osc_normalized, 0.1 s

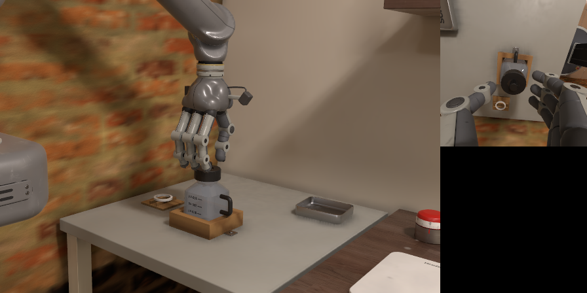R 659 96 165, 0 0 -100, -100 -7 0, 71, tips 0 -49 176, 30 45 178, 0 45 178, -30 45 178. Base. Camera -159 -594 420, 76 61 -21, 63 -78 3

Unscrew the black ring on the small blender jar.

[-0.001, -0.001, -0.035, 0.000, 0.000, 0.000, 0.19, 0.000, 0.007, 0.000, 0.000, -0.007, 0.000, 0.000, -0.007, 0.000, 0.000, -0.007, 0.000, 0.000, 0.000, 0.000]
